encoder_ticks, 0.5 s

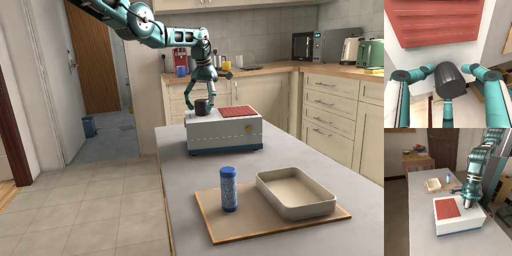R joints -6 52 35 4 -64 169, 629 57 955, -28 -8 -96, -92 -26 29, 62, tips 0 -39 152, 34 20 153, -34 20 153. Torso joints 794. Base. Camera -52 -644 1178, 63 72 -29, 73 -68 -8
1981,2641,2442,2098,1323,3968,62,0,-39,152,34,20,153,-34,20,153,794,0,0,2048

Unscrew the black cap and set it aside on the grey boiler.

1981,2641,2441,2099,1323,3968,36,0,-11,143,-1,-1,136,1,0,136,794,0,0,2048
